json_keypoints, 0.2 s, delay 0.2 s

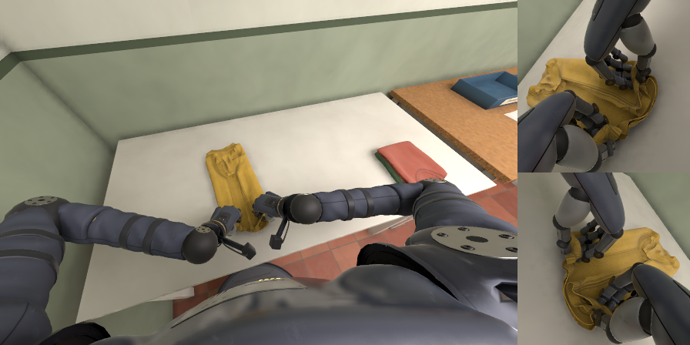R 323 -81 16, 1 1 -100, 75 66 1, 1, tips 16 43 121, 21 59 124, 4 61 124, -13 57 122, -27 59 109. L 313 21 16, 1 -1 -100, -88 48 -1, 4, tips 16 -40 122, 21 -60 125, 4 -59 124, -13 -56 122, -27 -58 110. Base. Head -13 55. Camera 119 -16 597, 55 -13 -82, -23 -97 0
{"right": {"points": [321.8, -81.9, 136.1, 314.9, -87.8, 16.0, 331.0, -73.6, 16.3], "thumb": [16.1, 43.4, 121.4], "index": [21.0, 59.1, 124.4], "middle": [3.8, 60.7, 124.3], "ring": [-12.7, 57.5, 121.8], "little": [-27.3, 59.2, 109.4]}, "left": {"points": [312.2, 21.9, 135.9, 302.2, 27.0, 15.8, 323.6, 15.4, 16.0], "thumb": [16.5, -40.0, 122.2], "index": [21.4, -59.7, 124.6], "middle": [4.1, -58.8, 124.1], "ring": [-12.7, -56.1, 121.6], "little": [-27.2, -57.8, 109.6]}, "base": [0.0, 0.0, 0.000], "head": [-0.231, 0.966]}

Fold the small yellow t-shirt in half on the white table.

{"right": {"points": [326.0, -81.9, 149.4, 316.8, -88.1, 29.5, 331.9, -75.0, 29.3], "thumb": [17.1, 51.5, 118.6], "index": [20.0, 51.1, 122.4], "middle": [3.8, 57.7, 123.3], "ring": [-12.7, 55.4, 121.9], "little": [-27.3, 58.2, 109.4]}, "left": {"points": [315.6, 22.4, 149.1, 305.1, 26.9, 29.2, 322.8, 17.6, 29.0], "thumb": [16.4, -49.9, 119.0], "index": [21.0, -53.0, 122.5], "middle": [4.1, -53.7, 123.4], "ring": [-12.7, -55.3, 121.6], "little": [-27.2, -56.7, 109.6]}}
